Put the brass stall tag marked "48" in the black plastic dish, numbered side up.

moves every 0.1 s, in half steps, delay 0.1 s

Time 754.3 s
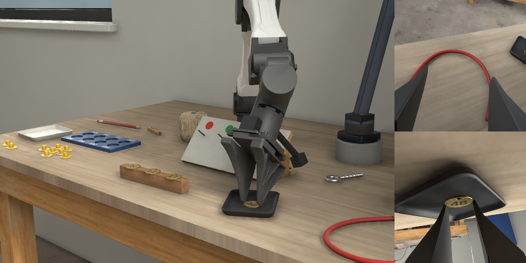C513 R520587488463580452578499437031 L577560451416549477473500596075

R497518510506500499510
R497518510506500499505
hold
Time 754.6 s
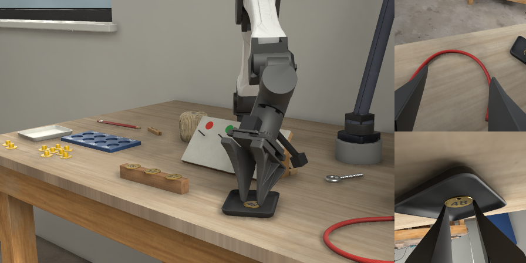C513 R520587488463580452578498437039 L577560451416549477473500596075

hold
R499516512
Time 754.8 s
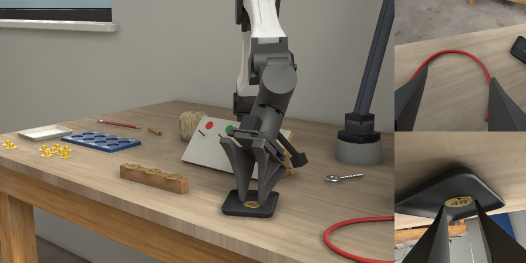C513 R520587488463580452578498437036 L577560451416549477473500596075

R499502512
R497486513
R499464514
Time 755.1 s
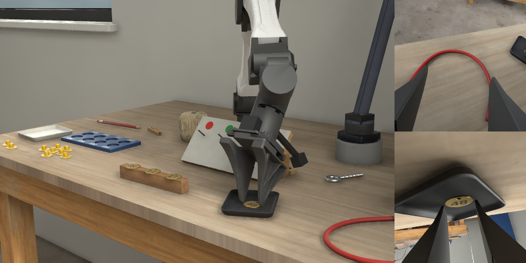C513 R520587489463580453578499437036 L577560451416549477473500596075

R502438511503500500510
R507412508
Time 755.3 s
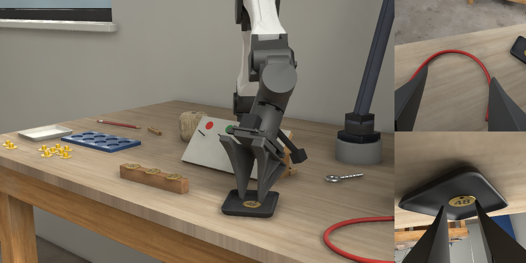C513 R520585491463582455578501437036 L577560451416549477473500596075

R513400510
R516410515
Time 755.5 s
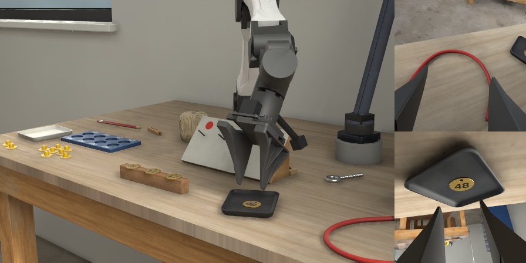C513 R521578491463582455578501437046 L577560451416549477473500596075

R519432517
R513460515
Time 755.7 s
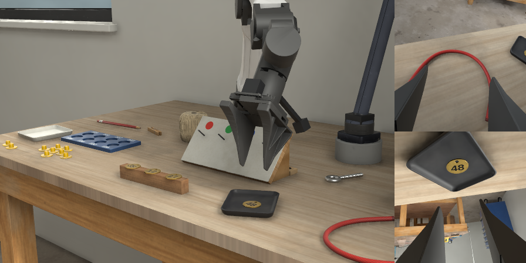C513 R522570492463581454578500437046 L577560451416549476473500596075

hold
hold
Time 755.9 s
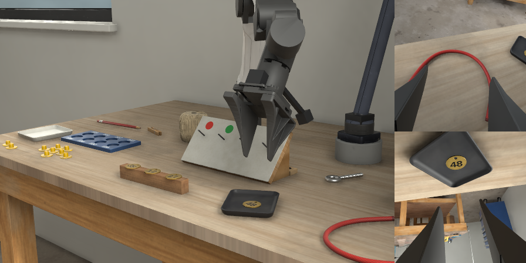C513 R523568494464581455578500437046 L577560451416549476473500596075

R501488498
hold
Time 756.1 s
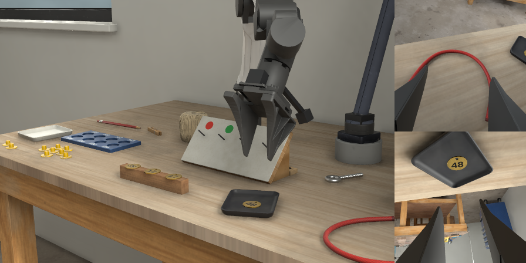C513 R523568494464582455578501437046 L577560451416549477473500596075

hold
hold
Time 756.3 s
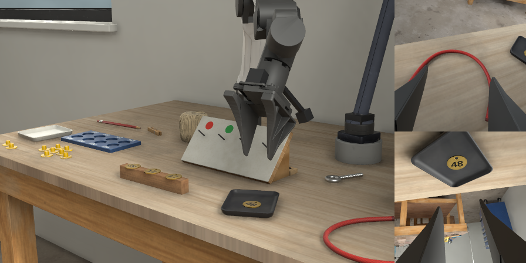C513 R523567494464582455578500437046 L577560451416549477473500596075

hold
hold
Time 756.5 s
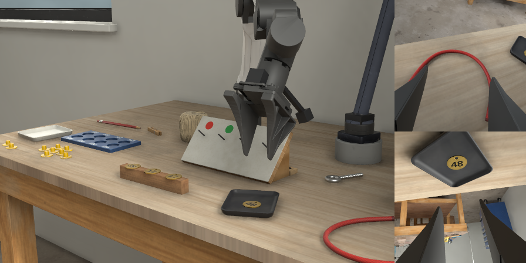C513 R523567494464582455578500437046 L577560451416549477473500596075

hold
hold
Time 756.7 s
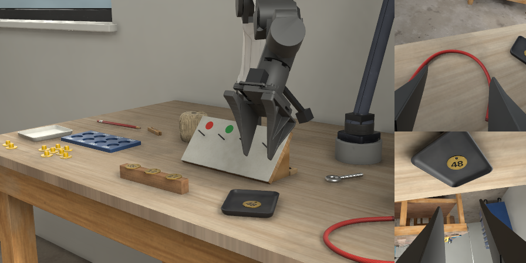C513 R523567494464582455578500437046 L577560451416549477473500596075

hold
hold
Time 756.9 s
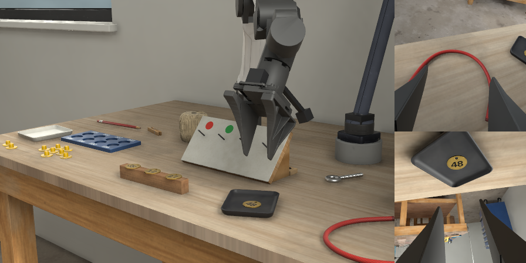C513 R523567494464582455578500437046 L577560451416549477473500596075

done
